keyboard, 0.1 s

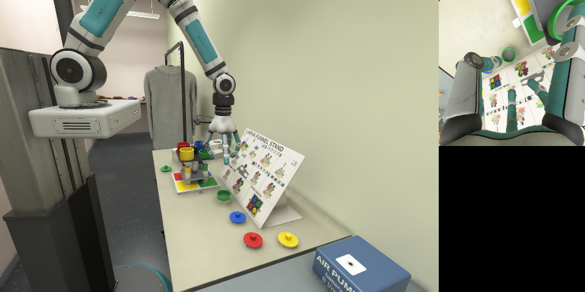R 15 274 723, 0 100 0, 91 0 42, 66, tips 0 -41 147, 111 -36 131, 24 33 147, -24 33 147, -113 -37 129. Base. Camera 473, 1 32 95, 100 -2 0

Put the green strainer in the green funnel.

> d3 f14 s4 q3
